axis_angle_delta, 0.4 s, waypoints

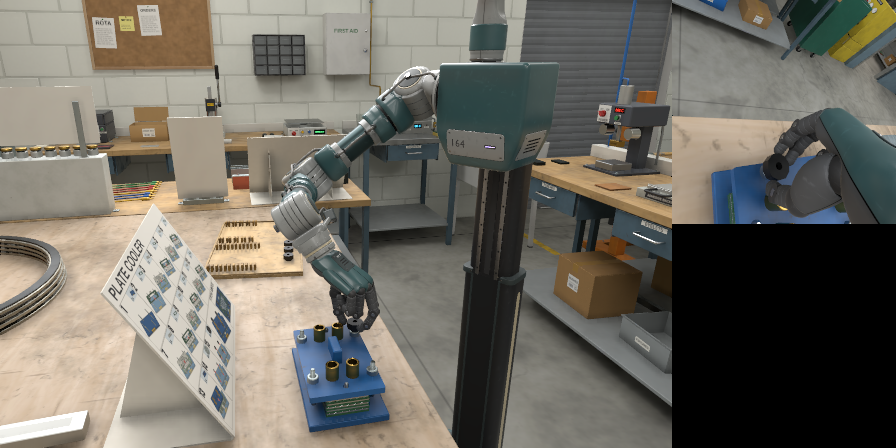R 466 -4 90, 2 2 -100, -34 94 1, 26, tips 15 28 125, 24 72 126, 6 67 125, -10 40 65, -22 40 58. Base. Camera 1042 529 545, -67 -67 -32, -70 71 0

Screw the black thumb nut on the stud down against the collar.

position: -0.1 -0.2 0.1; rotation: 0.03 0.03 -1.00 18.7; gripper: 0.6; thumb: 0.2 2.1 -0.7; index: -0.1 -1.2 -0.3; middle: 0.0 -1.0 -0.4; ring: 0.0 0.0 -0.1; little: 0.1 0.0 -0.2
base: 0.0 0.0 0.0
